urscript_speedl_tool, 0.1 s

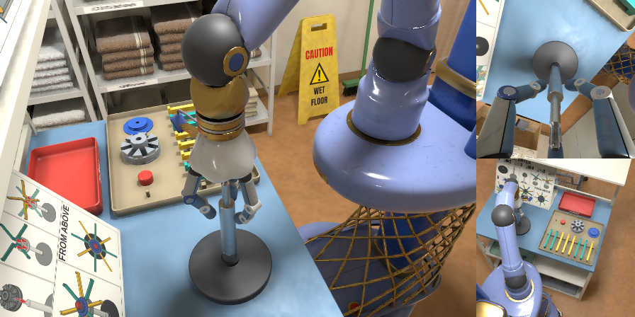R -26 422 370, 0 100 0, 96 0 29, 34, tips 0 -25 147, 22 13 147, -22 12 147. Base. Camera 585, -1 66 75, 100 2 0

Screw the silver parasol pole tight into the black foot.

speedl(in_tool([0.000, 0.000, 0.000, 0.02, 0.00, -0.08]), a=5)
rq_move(193)
set_thumb([0.000, 0.000, 0.000])
set_index([0.000, 0.000, 0.000])
set_middle([0.000, 0.000, 0.000])
set_base([0.000, 0.000, 0.00])
